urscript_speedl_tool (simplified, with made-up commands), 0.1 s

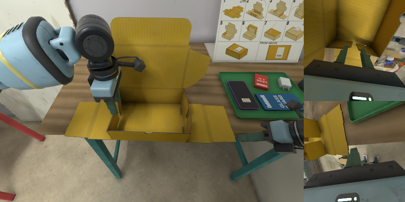R 291 426 205, -54 79 29, 83 55 5, 0. L -113 349 280, 1 100 -2, -3 -2 -100, 39. Base. Head 0 50. Camera 1252, 0 76 64, 100 0 0

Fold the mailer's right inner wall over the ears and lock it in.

right: speedl(in_tool([-0.016, -0.007, 0.054, 0.00, 0.00, 0.00]), a=5)
right: rq_move(255)
left: speedl(in_tool([0.000, 0.000, 0.000, 0.00, 0.00, 0.00]), a=5)
left: rq_move(158)
set_base([0.000, 0.000, 0.00])
set_head([0.00, 0.00])
